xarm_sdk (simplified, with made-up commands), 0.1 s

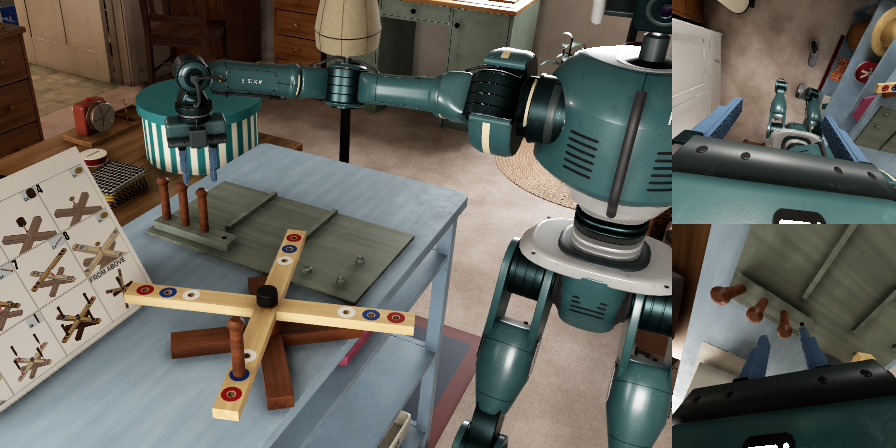R 202 -751 1002, 0 1 -100, -67 74 0, 42. L 316 157 1264, 0 0 -100, 0 -100 0, 110. Base. Camera 1187 18 1604, -78 -37 -50, -44 90 2
right.set_servo_cartesian([202.2, -751.0, 1002.4, 179.9, 0.4, -137.6])
right.set_gripper_position(323)
left.set_servo_cartesian([315.5, 156.9, 1264.3, 180.0, 0.0, 0.0])
left.set_gripper_position(850)
base.move(0.0, 0.0, 0.0)

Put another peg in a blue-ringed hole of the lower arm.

right.set_servo_cartesian([204.9, -749.4, 984.4, 179.9, 0.4, -137.6])
